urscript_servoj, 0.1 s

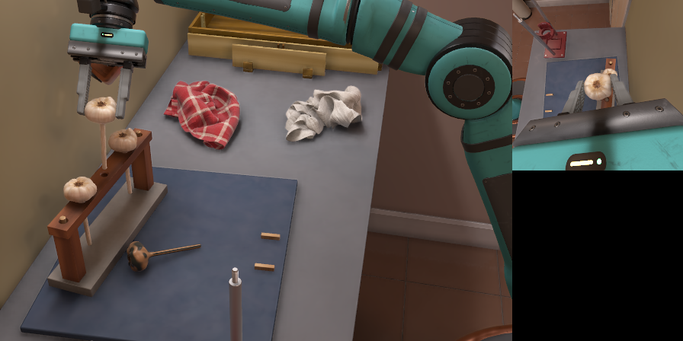R joints -17 21 64 43 99 79, 761 371 285, -29 61 -73, 85 52 9, 46. Camera 75 994 822, 44 -68 -59, -83 -55 0
servoj([-0.2977, 0.3649, 1.1144, 0.7484, 1.7357, 1.3825])
rq_move(149)

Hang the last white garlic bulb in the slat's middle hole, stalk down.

servoj([-0.2748, 0.4260, 1.0401, 0.7875, 1.8005, 1.4703])
rq_move(153)
